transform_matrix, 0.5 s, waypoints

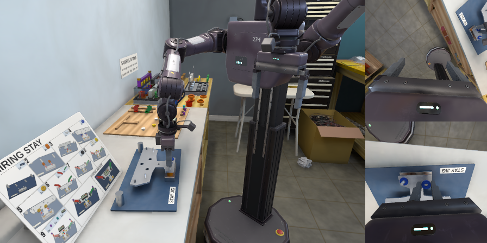R 575 -23 953, 0 0 -100, 66 75 0, 25. L 460 305 1247, 0 0 -100, 0 -100 0, 110. Base. Camera 1055 595 1441, -61 -69 -39, -74 67 -2
right matrix: -0.749 0.662 -0.004 0.575 0.662 0.749 0.000 -0.023 0.003 -0.003 -1.000 0.953; gripper: 0.025
left matrix: 1.000 0.000 -0.002 0.460 0.000 -1.000 -0.002 0.305 -0.002 0.002 -1.000 1.247; gripper: 0.110
base: 0.000 0.000 0.000

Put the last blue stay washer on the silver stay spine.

right matrix: -0.750 0.662 -0.004 0.573 0.662 0.750 0.000 -0.022 0.003 -0.003 -1.000 0.941; gripper: 0.000
left matrix: 1.000 0.000 -0.001 0.461 0.000 -1.000 -0.001 0.304 -0.001 0.001 -1.000 1.247
